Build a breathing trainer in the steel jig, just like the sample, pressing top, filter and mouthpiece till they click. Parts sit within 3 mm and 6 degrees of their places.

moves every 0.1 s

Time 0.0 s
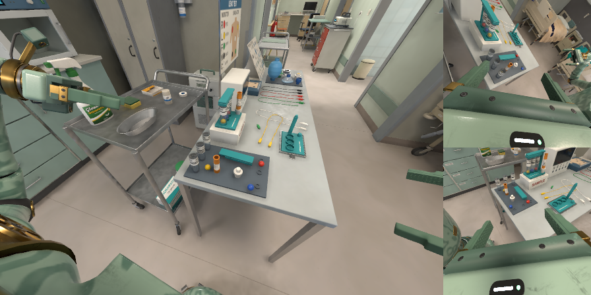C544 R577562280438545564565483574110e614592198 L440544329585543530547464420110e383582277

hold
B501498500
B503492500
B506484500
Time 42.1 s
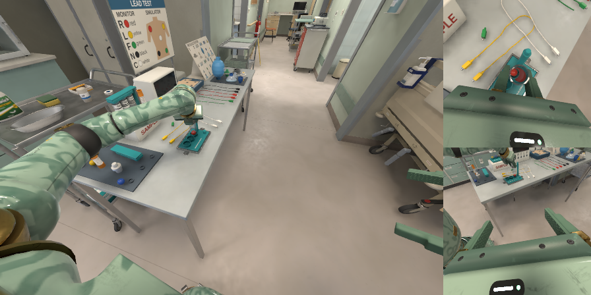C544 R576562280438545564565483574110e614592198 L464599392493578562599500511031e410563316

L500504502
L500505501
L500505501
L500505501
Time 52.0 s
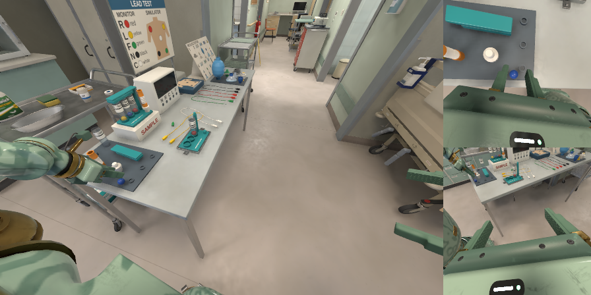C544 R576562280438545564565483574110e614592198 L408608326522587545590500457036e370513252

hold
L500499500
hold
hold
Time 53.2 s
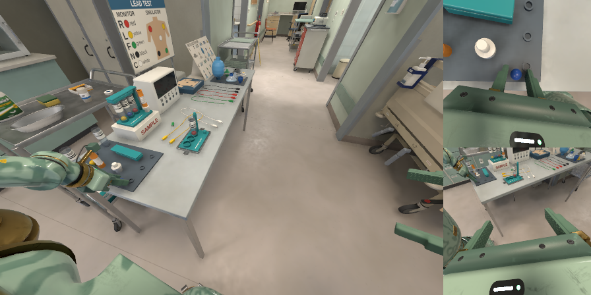C544 R576562280438545564565483574110e614592199 L408619325522587545590500457036e368522256

hold
hold
L500500500500501500484
hold
hold
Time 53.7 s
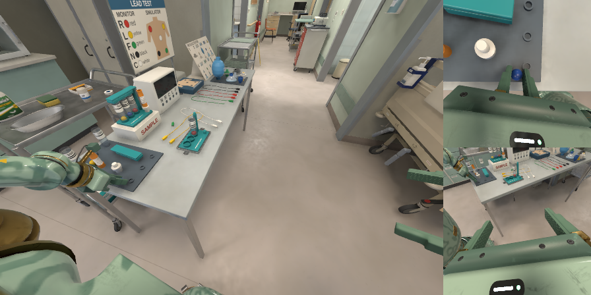C544 R576562280438545564565483574110e614592198 L408619325522587545590500456023e368522256

hold
L500496499500500500496
L500489499e501494494
L506484506501499499500
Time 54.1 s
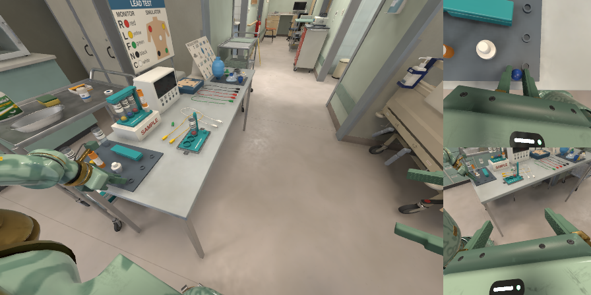C544 R576562280438545564565483574110e614592198 L408617326522587545590500456023e368520255

L516484518502498499500
L526489530502498499500
L533493538503497499500
L537495541504497499500
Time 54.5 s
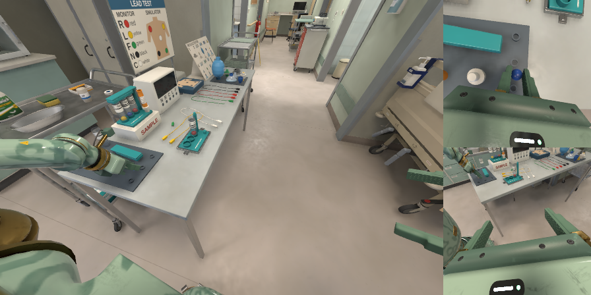C544 R577562280438545564565483574110e614592198 L420613339522585548591500459023e368526263

L538496542504497499500
L538496542504497499500
L539497542504496498500
L538497541504496498500
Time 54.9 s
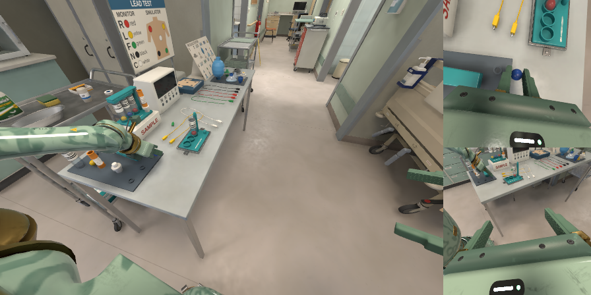C544 R576562280438545564565483574110e614592198 L436611356521582553593499464023e371540280

L538497541504497499500
L538496542504497499500
L539496542504496499500e531524539
L537497540504497499500
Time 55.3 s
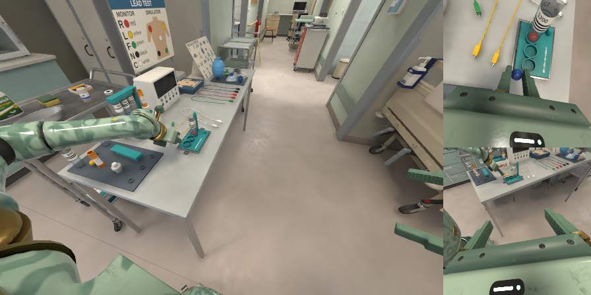C544 R576561280438545564565483574110e614592198 L452610374520579558595499468023e382552297

L534496538505497499500
L527497530
L519498520503498500500
L510499511
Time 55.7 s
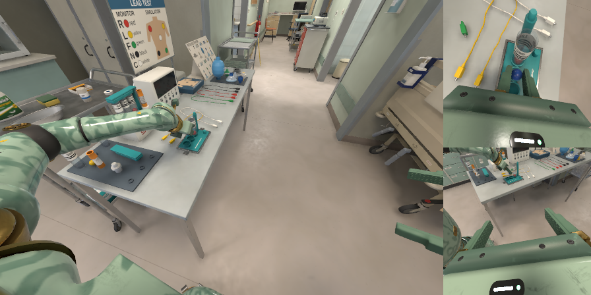C544 R576561280438545564565483574110e614592198 L462609385519577561596500471023e393557307

L503499505
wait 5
L499500499
hold
hold
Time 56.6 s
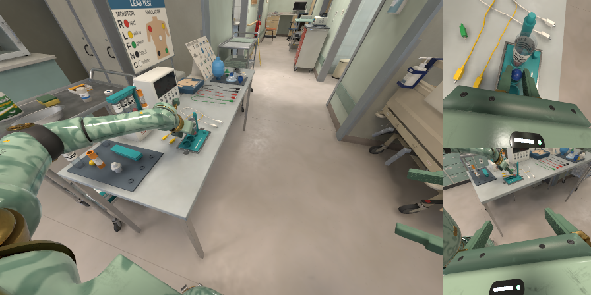C544 R576561280438545564565483574110e614592199 L462609386519576562596500471023e395558308

hold
L500506500
L500512500
L500516500
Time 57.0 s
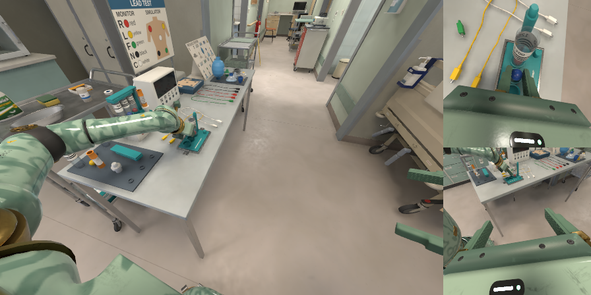C544 R576561280438545564565483574110e614592198 L462613386519576562596500471023e395559308

L500514500
L500508500
L501503499500500500510
L500500499500500500508
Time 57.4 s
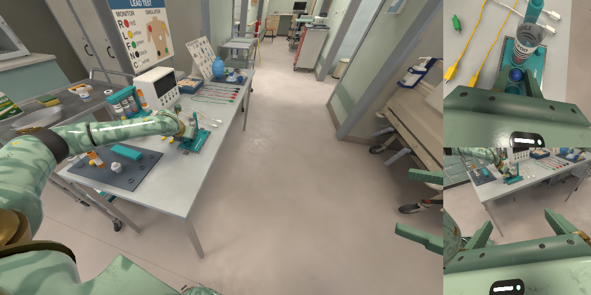C544 R576561280438545564565483574110e614592199 L462616386518576562596500471032e396560308

hold
hold
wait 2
L500492500
L497485498
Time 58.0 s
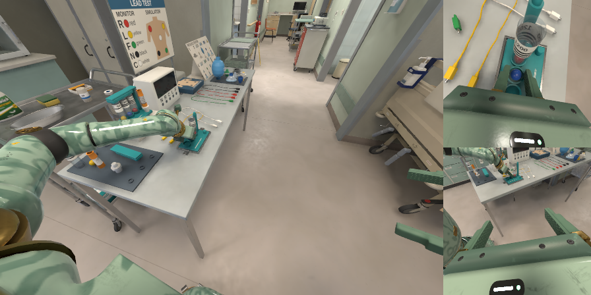C544 R576561280438545564565483574110e614592198 L462615386519576562596500471031e395560308

L484480492500498500500
L469481486500495500503
L457483480500494499500
L451487476500493500500
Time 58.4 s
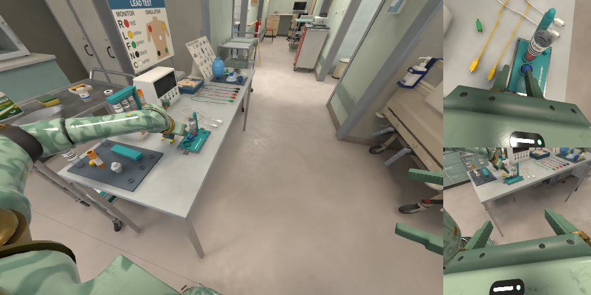C544 R576561280438545564565483574110e614592198 L451607381515576563597500476034e386554301

L448489475499492500500
L448489475499492500500
L447489475499492500500
L447490474500492500504
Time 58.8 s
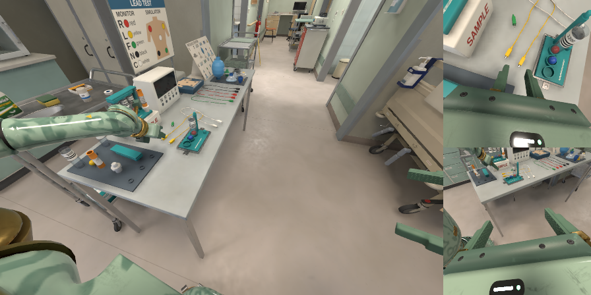C544 R576561280438545564565483574110e614592198 L429603370508576564599500487034e374543286

L447490474500492500500
L447489474499493500500
L448489475499493500500e489474458
L448489475500492500500e492476457
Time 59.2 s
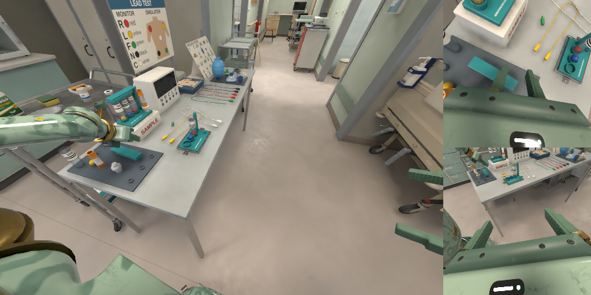C544 R576561280438545564565483574110e614592199 L408598359501577564600500498038e368531268

L448489474500492500500e496476459
L448489474499492500504e499476460
L448490475499492500500e502477464
L447490475500492500500e504479465
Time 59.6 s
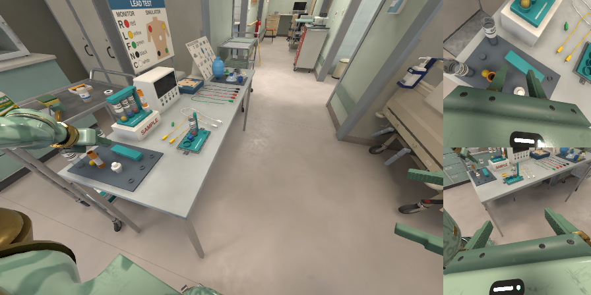C544 R576562280438545564565483574110e614592199 L386594349494577564600500510042e367521251

L448489474500493500500e507479470
L449489474500493500500e508479473
L452492476500493500500e508482480
L457497479500493500503e506488486
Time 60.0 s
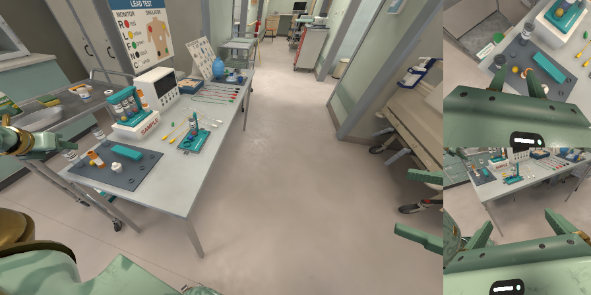C544 R577562280438545564565483574110e614592199 L365590338487576563598500520042e371513239

L472505487e502497494
L487511494e499505500
L497510498
hold
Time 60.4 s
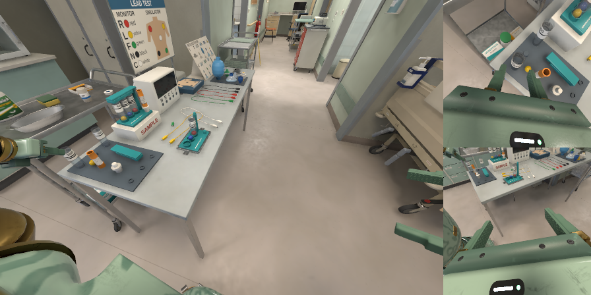C544 R576561280438545564565483574110e614592198 L357593334485576563597499524045e371513238

hold
L500499500
hold
hold
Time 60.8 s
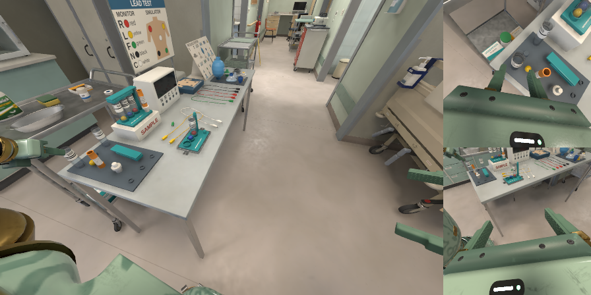C544 R576561280438545564565483574110e614592198 L357593334485576563597500524045e371513238

hold
L499504503
L498510508
L498517513499499500500
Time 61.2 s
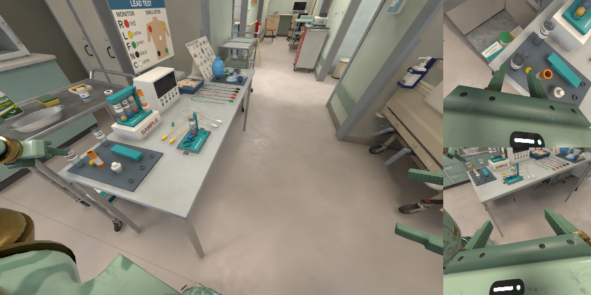C544 R576561280438545564565483574110e614592199 L356596337485577563597500524045e370515240

L496520516
L496522517
L496521516
L497517513e495518513
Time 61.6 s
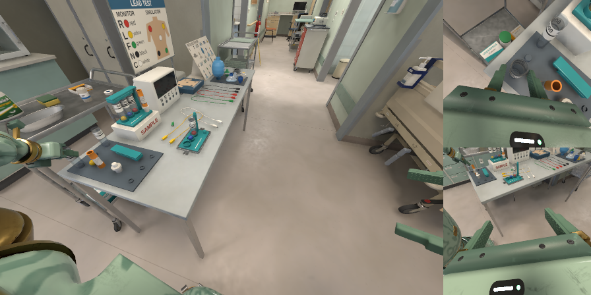C544 R576561280438545564565483574110e614592198 L355605344485577562597500524045e367521248

L498512510e497514509
L499506505e499506505
hold
hold
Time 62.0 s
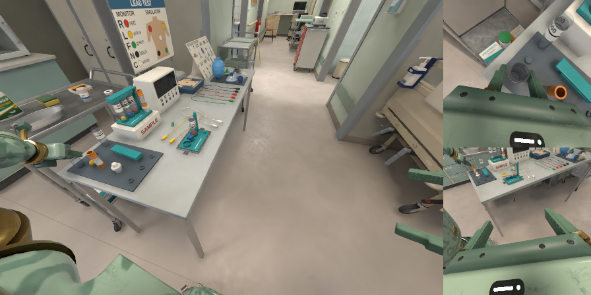C544 R576561280438545564565483574110e614592198 L354607345484577562597500525045e366525251

hold
L500500500500500500460
L500500500500500500460
L500500500500500500461
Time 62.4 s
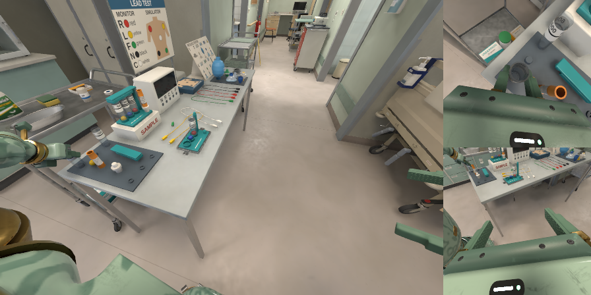C544 R576561280438545564565483574110e614592199 L354608346484577562597500525031e366525251

hold
L500498500
L500492500
L500483499
L499469499e504483491
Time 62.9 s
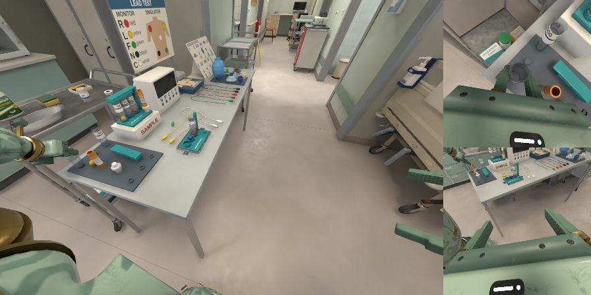C544 R576561280438545564565483574110e614592198 L354603345484577562597500525031e367523250

L500456500e505479487
L507449502
L516449505501500500500
L531463510502501501500
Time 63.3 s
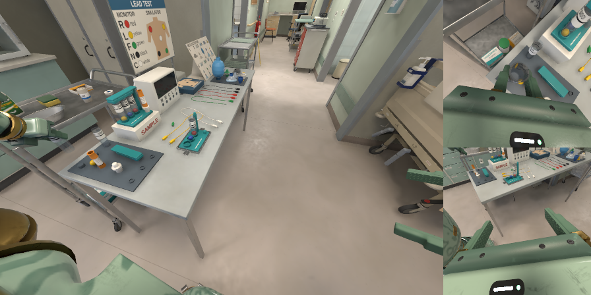C544 R577562281438545564565483574110e614592199 L359583347484576563597500525031e370514246

L544480515
L552496518503500500500e498506517
L554506518503500500500e495516523
L554510518503500500500e495521529
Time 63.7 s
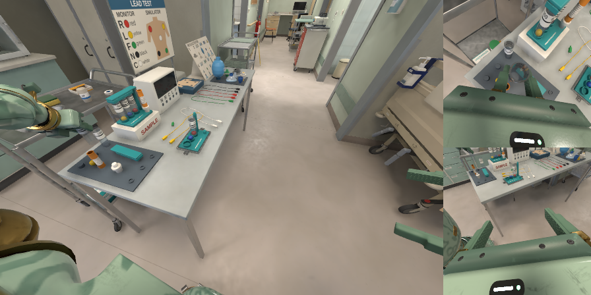C544 R577562280438545564565483574110e614592198 L381582354484574565597500524031e369515252

L554511518503500501500e497523535
L555511518503501501500e499527538
L555511518503501500500
L554511517503500500500
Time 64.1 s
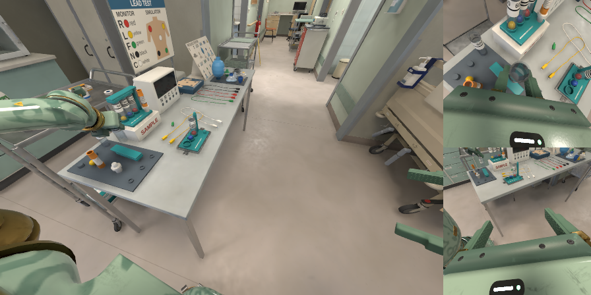C544 R576561280438545564565483574110e614592199 L404587362484572567597500524031e369526267

L554511517
L555511517502501501500
L555511517503501501500
L554511517
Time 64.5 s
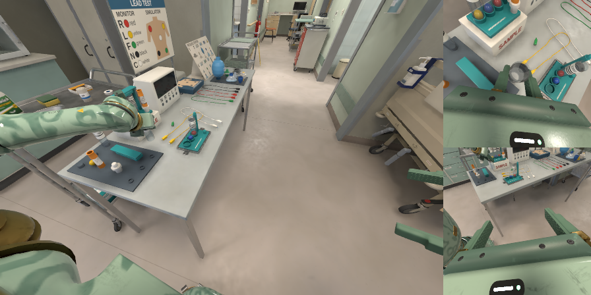C544 R576561280438545564565483574110e614592198 L426591369483570570597500523031e375544287

L554511517503500500500
L555510517503500500500e540538538
L555510517503500501500e544533535
L551509516503501501500
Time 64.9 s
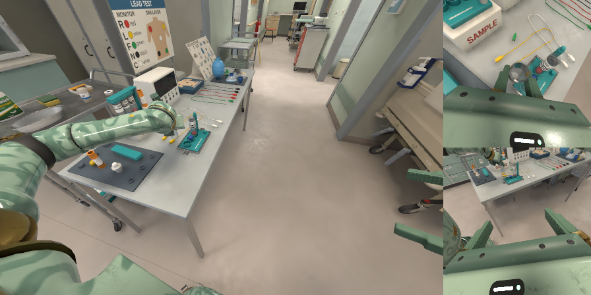C544 R577562281438545564565483574110e614592198 L449596377483568572597500523031e391561304

L546510514503501500500
L534507510
L522504506
L510502502
